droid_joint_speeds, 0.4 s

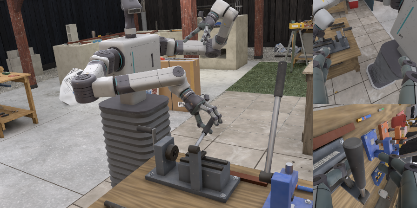R joints 76 64 -74 105 -138 65 -113, 647 -336 234, 74 -16 -65, 61 -24 76, 50, tips 0 -34 146, 12 33 147, -12 33 147. L joints 78 40 -46 100 -54 92 -136, 379 58 515, -31 -72 -62, -92 40 -1, 126, tips 0 75 145, 12 -74 147, -12 -74 147. Torso joints 347. Camera 1112 -1353 704, -55 77 -31, 83 56 -9

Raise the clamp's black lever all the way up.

[0.01, 0.20, 0.17, -0.06, 0.44, -0.18, 0.06, 0.68, 0.000, 0.000, 0.000, 0.000, 0.000, 0.000, 0.000, 0.000, 0.000, 0.00, 0.00, 0.00, 0.01, 0.00, 0.00, 0.00, 0.00, 0.000, 0.000, 0.000, 0.000, 0.000, 0.000, 0.000, 0.000, 0.000, 0.000]
